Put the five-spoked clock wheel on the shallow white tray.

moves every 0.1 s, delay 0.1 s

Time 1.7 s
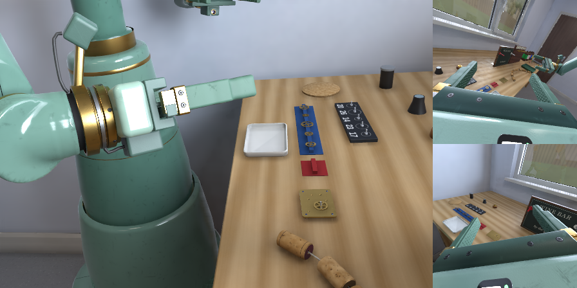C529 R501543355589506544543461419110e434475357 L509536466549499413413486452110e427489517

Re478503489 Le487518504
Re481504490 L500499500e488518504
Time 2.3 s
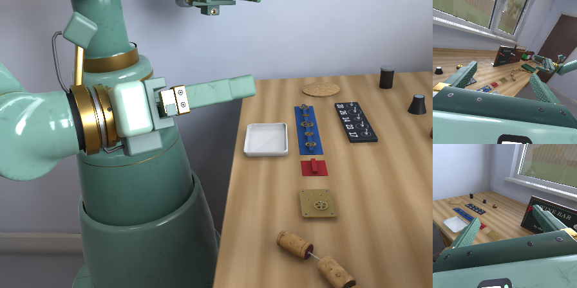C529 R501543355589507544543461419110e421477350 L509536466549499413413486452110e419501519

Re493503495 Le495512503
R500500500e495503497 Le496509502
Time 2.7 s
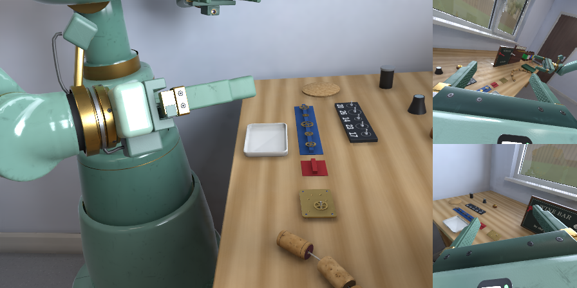C529 R501544355589507544543461419110e418478348 L509536466549499413413486452110e416506521

hold
hold
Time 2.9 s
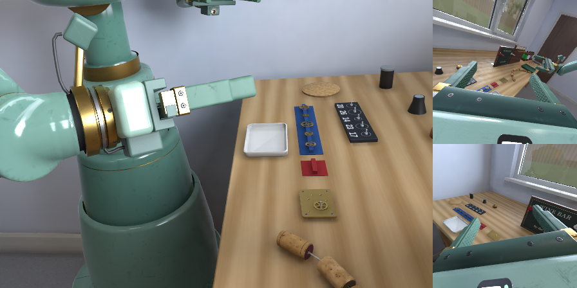C529 R501543355589506544543461418110e417478347 L509536466549499413413486452110e416507521

hold
hold
R503502498499503500500
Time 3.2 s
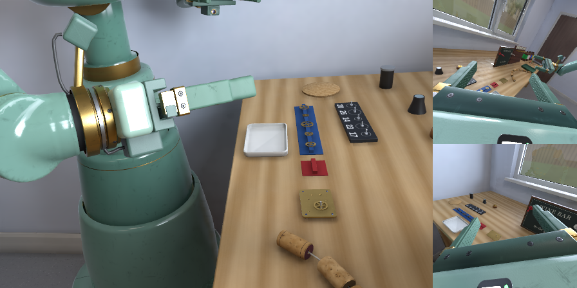C529 R501543355589506544543461418110e417479347 L509536466549499413413486452110e416506521

R510506493498508500500
R518510486496514500500e502512510
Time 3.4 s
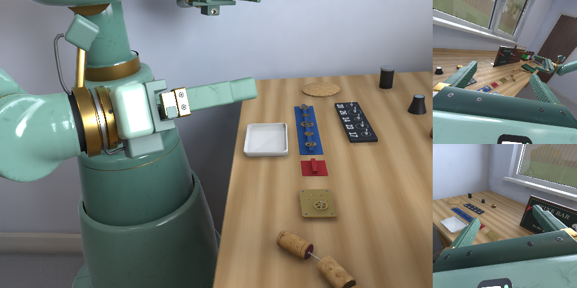C529 R502544354591507541540460417110e417479348 L509536466549499413413486452110e416506521

R523516480494520501500e503515514
R525523477495525504500e503520519
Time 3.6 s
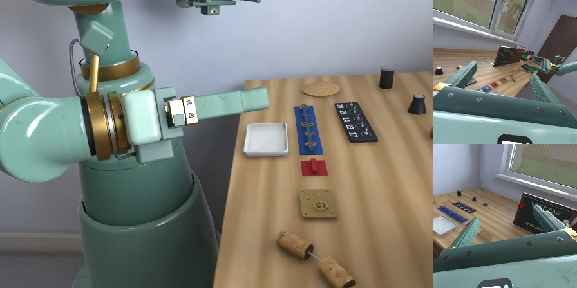C529 R507547350595508530530458415110e418481350 L509536466549499413413486452110e416506521

R524531477497529508500e504524524
R521539481500529512500e507526529
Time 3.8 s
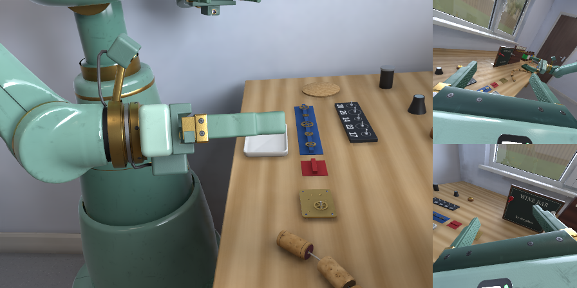C529 R512552345599511511515456412110e419486354 L509536466549499413413486452110e416506521

R517546491505527517500e510526532 L500500500
R515551505510523520500e512525534
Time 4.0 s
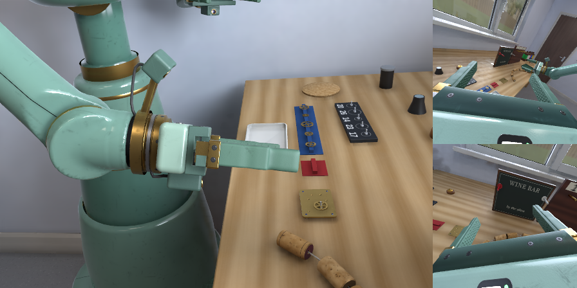C529 R517561342597521491500457410110e420491360 L509536466549499413413486452110e416507521

R514551522515517520500e514524535
R514547537519511519500e515522534
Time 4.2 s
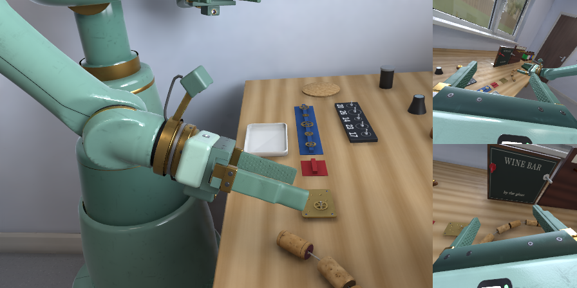C529 R520572344591536478492465407110e423497366 L509536466549499413413486452110e416506521

R515539548520506516500e516518532
R515528552519501512500
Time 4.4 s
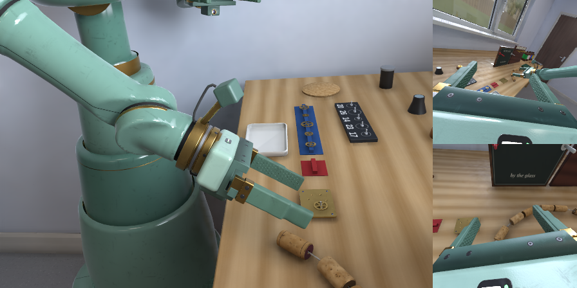C529 R523582353584550479489478403110e427501373 L509537466549499413413486452110e416507521

R514518548517498508500
R512510538514497505500
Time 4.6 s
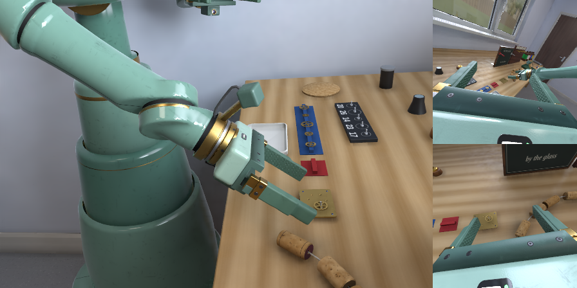C529 R526587364580559486490490401110e430504380 L509536466549499413413486452110e416506521

R508505523508498503500
R503502509503499502500
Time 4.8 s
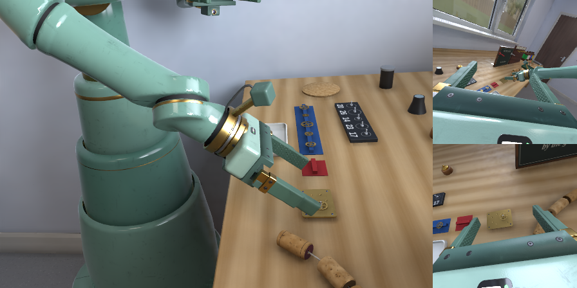C529 R529589371578562494493499400110e432506383 L509537466549499413413486452110e416507521

hold
hold
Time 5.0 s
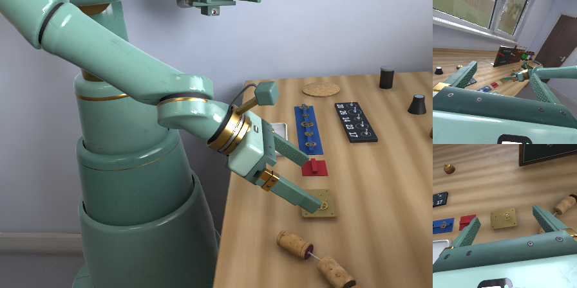C529 R529589372577563495493500400110e433506384 L509536466549499413413486452110e416507521

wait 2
R503505499500500500460
R507510499500500500460
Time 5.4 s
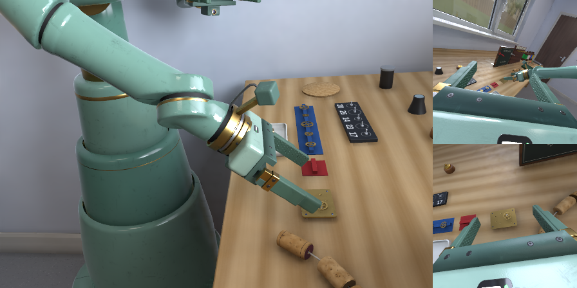C529 R529589372577563495493500400110e433506384 L509536466549499413413486452110e416507521

R510514499500500500460
R510516498500500500461
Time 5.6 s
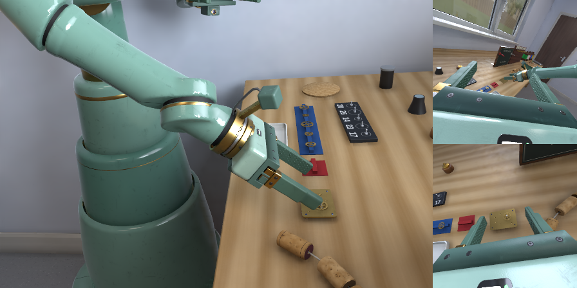C529 R530591372577563495493500400069e436506382 L509536466549499413413486452110e416507521

R508514497
R505510498
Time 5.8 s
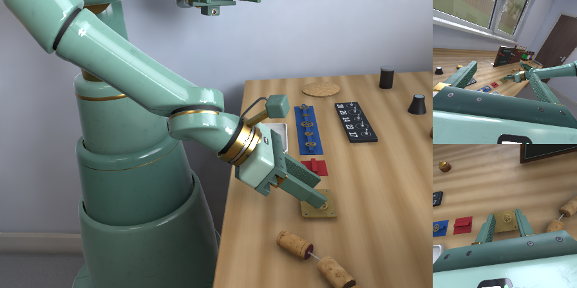C529 R533595372578563495493500400030e442506377 L509536466549499413413486452110e416507521

R503506499
R502504499
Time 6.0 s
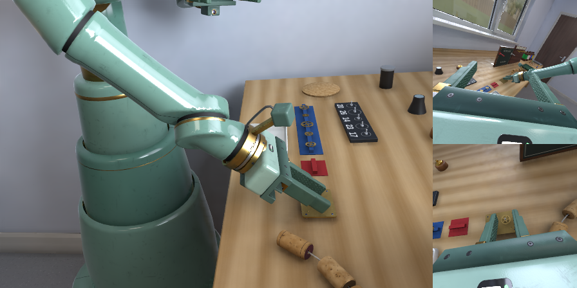C529 R534597372578563495493500400030e446506375 L509537466549499413413486452110e416507521

hold
hold
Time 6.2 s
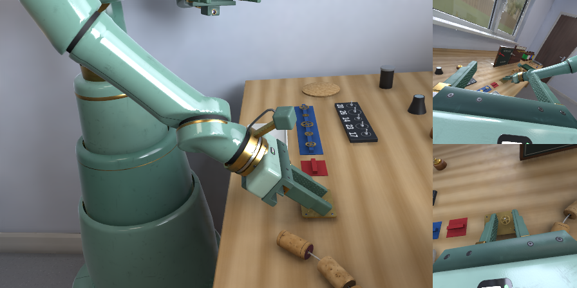C529 R534598372577563495493500400030e448506374 L509536466549499413413486452110e416507521

hold
hold
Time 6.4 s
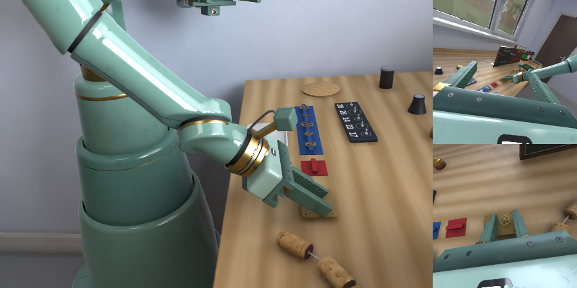C529 R535598371577563495493500400030e448506374 L509537466549499413413486452110e416507521

R500500502
hold
R500500501
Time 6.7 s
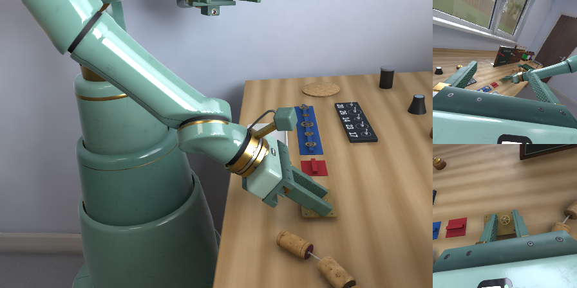C529 R535598372577563495493500400030e448506375 L509536466549499413413486452110e416507521

hold
hold
R500500500500500500497
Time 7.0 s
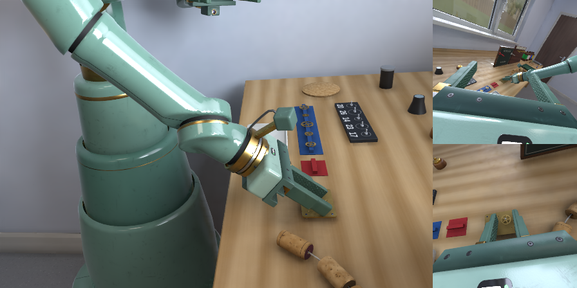C529 R535598372577563495493500400030e448506375 L509536466549499413413486452110e416507521

hold
R500499500500500500497
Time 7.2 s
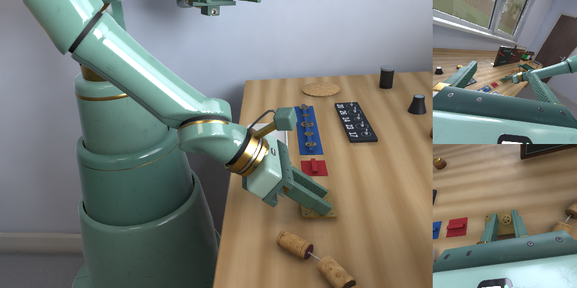C529 R535598372577563495493500400027e448506375 L509536466549499413413486452110e416507521

hold
R499500500500500500497
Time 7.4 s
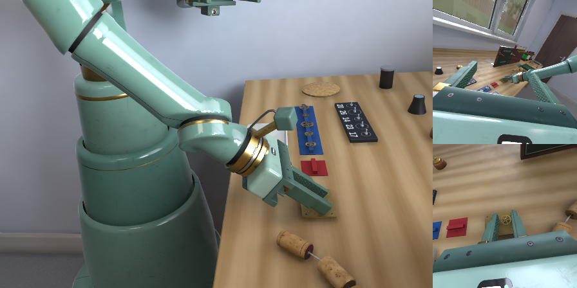C529 R535598372577563495493500400025e448506375 L509537466549499413413486452110e416507521

hold
R500500500500500499497
